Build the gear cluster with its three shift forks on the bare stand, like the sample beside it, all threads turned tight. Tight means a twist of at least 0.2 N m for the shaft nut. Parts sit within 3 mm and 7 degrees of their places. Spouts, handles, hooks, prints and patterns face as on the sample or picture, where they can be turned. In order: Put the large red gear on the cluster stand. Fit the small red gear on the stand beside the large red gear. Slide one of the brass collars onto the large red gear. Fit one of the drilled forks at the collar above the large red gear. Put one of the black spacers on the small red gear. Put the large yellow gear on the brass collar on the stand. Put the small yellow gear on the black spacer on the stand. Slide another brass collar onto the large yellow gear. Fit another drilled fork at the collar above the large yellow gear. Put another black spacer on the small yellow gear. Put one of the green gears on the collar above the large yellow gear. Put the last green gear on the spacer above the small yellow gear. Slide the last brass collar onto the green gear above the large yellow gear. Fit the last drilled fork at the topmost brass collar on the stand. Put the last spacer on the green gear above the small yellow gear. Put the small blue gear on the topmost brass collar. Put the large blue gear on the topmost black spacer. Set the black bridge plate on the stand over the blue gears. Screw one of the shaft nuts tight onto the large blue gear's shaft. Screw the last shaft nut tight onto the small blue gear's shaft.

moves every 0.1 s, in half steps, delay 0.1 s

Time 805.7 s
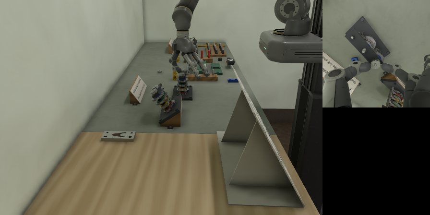C523 R522611617500600500568500427026t500474658i530624657m500523660r470624657e576460608

R500502500500504500500t500504500m500496500
R500502500500506500500t500505500m500495500
R500502500500508500500m500495500
R501500497500512500500t500499500m500495500
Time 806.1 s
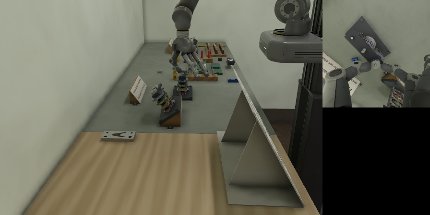C523 R522612617500600500566500425020t500477658i530624657m500520660r470624657e575460608

R501500497500532500500t500502499i500500501m500496498e492498480
R502500499500554500500t500508495i500497503m500487493r500495505
R497500499502576499500t500515492i500493506m500479487r500493506
R498500501500594500500t500517490i500493506m500476485r500493506
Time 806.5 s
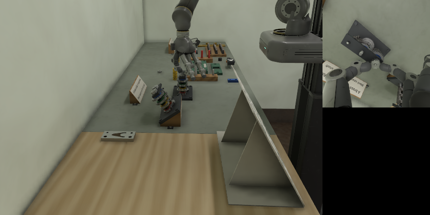C523 R522612617500600500539500408019t500476658i530623658m500518660r470623659e573459603

R498500501500600500500t500518490i500492506m500475485r500492506
R498500501500600500500i500492506r500492506
R498500501500600500500i500492506r500492506
R498502501500602500500i500492505m500474484r500492505
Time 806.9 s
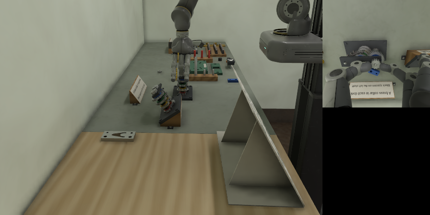C523 R522612617500600500464500407018t500477659i530614666m500518660r470613666e571459596

R498502501500602500500i500492505r500492505
R498502501500600500500i500492505r500493504e484506459
R498502501500600500500i500492505r500493504
R498502501500600500500i500492504
